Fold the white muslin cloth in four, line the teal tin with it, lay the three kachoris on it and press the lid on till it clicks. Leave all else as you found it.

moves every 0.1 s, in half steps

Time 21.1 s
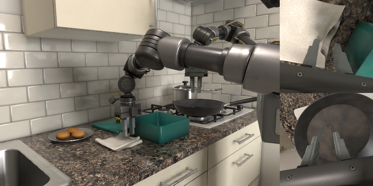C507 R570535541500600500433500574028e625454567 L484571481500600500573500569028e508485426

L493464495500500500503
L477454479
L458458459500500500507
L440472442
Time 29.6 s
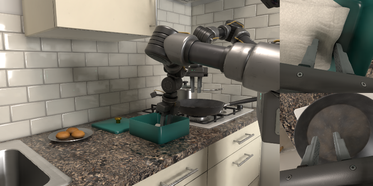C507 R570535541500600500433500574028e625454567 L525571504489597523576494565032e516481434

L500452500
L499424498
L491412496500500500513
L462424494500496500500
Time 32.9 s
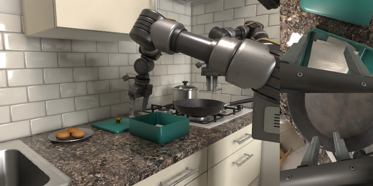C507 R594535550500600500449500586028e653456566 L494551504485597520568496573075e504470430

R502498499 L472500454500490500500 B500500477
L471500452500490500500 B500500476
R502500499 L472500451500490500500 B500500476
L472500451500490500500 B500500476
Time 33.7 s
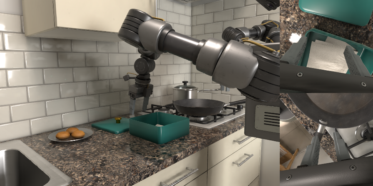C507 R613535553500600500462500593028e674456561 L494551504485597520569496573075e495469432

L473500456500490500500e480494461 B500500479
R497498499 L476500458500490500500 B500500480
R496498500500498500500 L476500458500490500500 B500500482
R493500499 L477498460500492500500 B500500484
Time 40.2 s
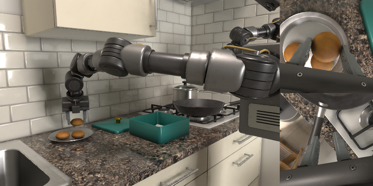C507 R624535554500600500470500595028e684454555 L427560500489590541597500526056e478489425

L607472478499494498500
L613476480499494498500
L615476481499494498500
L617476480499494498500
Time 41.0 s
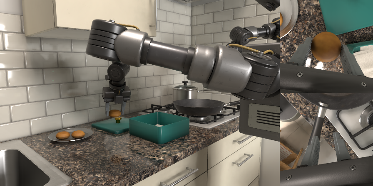C507 R624535554500600500470500595028e684454555 L471550493485590540594501534056e475480405

L621496503499494498500
L623500506498492497500
L622504512499492498500e525472569
L618508518499494498500e532470581
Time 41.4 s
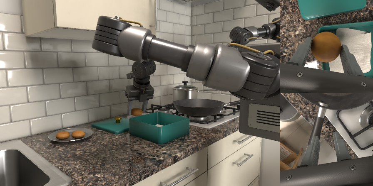C507 R624535554500600500470500595028e684454555 L495550494483590539592500539056e478476415

L614510523499494498500e540474590
L611512525499494498500e549472594
L594512520e552472583
L571508515500496500500
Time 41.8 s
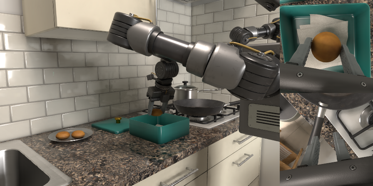C507 R624535554500600500470500595028e684454555 L516552499482591538591500542056e487470433

L542504509
L518502504
hold
hold
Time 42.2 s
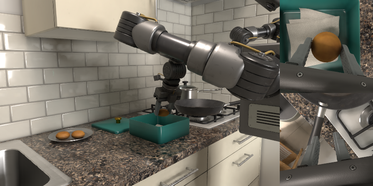C507 R624535554500600500470500595028e684454555 L522553500482591538590500543056e491469438

hold
L502524499
L502550499
L499572498
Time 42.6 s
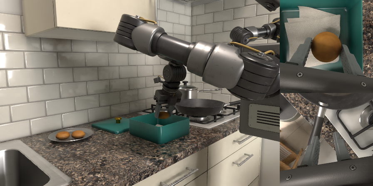C507 R624535554500600500470500595028e684454555 L522557500482591538590500543056e490472439

L497576499
L500566500
L502550499
L502528499
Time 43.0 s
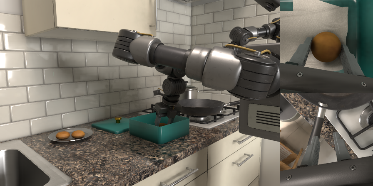C507 R623535554500600500470500595028e684454555 L522570500482591538590500543056e488482443

L502514499500500500512
L500504500
hold
hold
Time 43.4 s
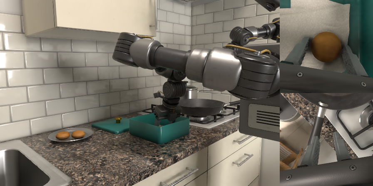C507 R624535554500600500470500595028e684454555 L522572500482591538590500543068e488484443

hold
hold
L500474500e504474495
L499446498e506452487
L499414498e507430475
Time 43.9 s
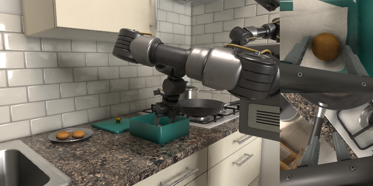C507 R623535554500600500470500595028e684454555 L521568500482591538590500543068e489479442

L496402489e506426462
L477410463496492498500e495428438
L455436436494482494503e488432417
L425466432493476492500e476458408
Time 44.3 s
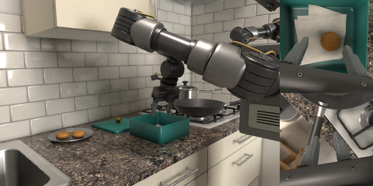C507 R624535554500600500470500595028e684454555 L517551493481592536588499548068e488465431

L404488449492474491500
L387506472491474492500
L380514492492476493500
L380518499492476493500
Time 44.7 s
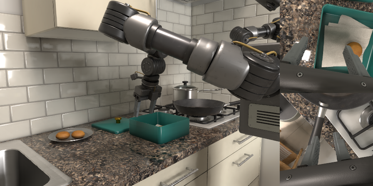C507 R623535554500600500470500595028e684454555 L497550486481594528578497562071e482467417

L383518500492476493500
L384516499493476492500e491518492
L383516500494476494503
L383516500493476495500
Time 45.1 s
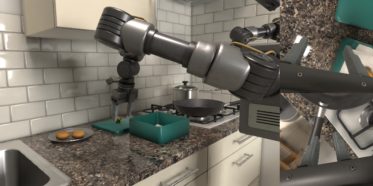C507 R624535554500600500470500595028e684454555 L473554486483597520567497574072e479472414

L383516500493476495500
L384516502493476495500
L384516502493476495500
L386516502493476495500
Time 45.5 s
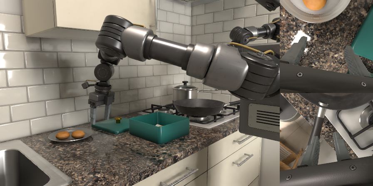C507 R624535554500600500470500595028e684454555 L450557486485598512553498585074e480477421

L394516503494478494500
L414514503495482496500
L442508503496488498500
L470502503
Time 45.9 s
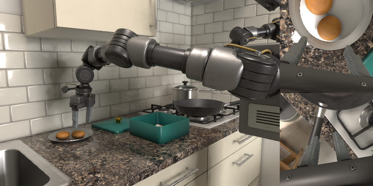C507 R623535554500600500470500595028e684454555 L432560486488599506542499591074e485484437

hold
hold
hold
hold
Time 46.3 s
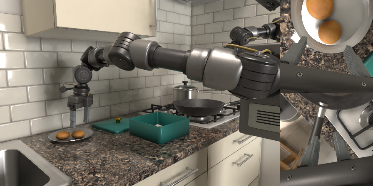C507 R624535554500600500470500595028e684454555 L431560486488599506542500591074e486485440

L492518509501500506500
L482534517504500511500
L482548517505500513500
L484550512506500510497
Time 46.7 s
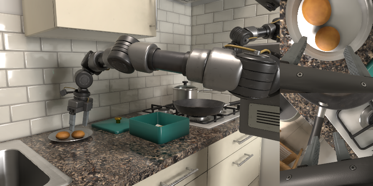C507 R624535554500600500470500595028e684454555 L428565489482598508542500591074e485489439

L491546505
L497538502
L501524502500500500497
L501512502
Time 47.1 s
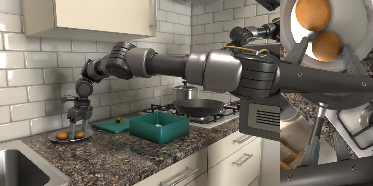C507 R624535554500600500470500595028e684454555 L427573489480597509542500591068e483493438

L500502500500500500497
hold
L499500498500500500497
L500500500
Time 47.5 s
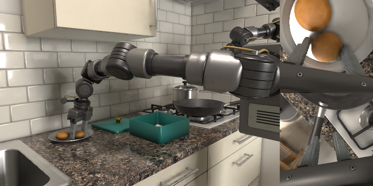C507 R624535554500600500470500595028e684454555 L427573489480597509542500591062e483494438

L500500500500500500497
hold
L500498500500500500497
hold
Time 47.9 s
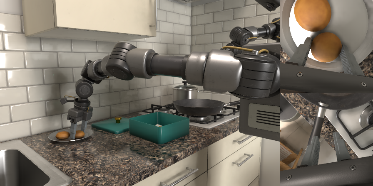C507 R624535554500600500470500595028e684454555 L427573489480598509542500591057e483494439

L500500500500500500497
L502486499
L505462497
L523442496
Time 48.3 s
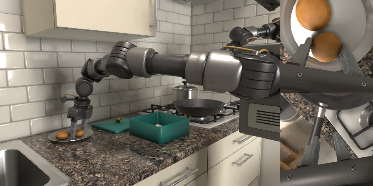C507 R623535554500600500470500595028e684454555 L427571489480598509542500591055e483492438

L555434496
L585440496
L606456497
L616470498500500500500e494456453
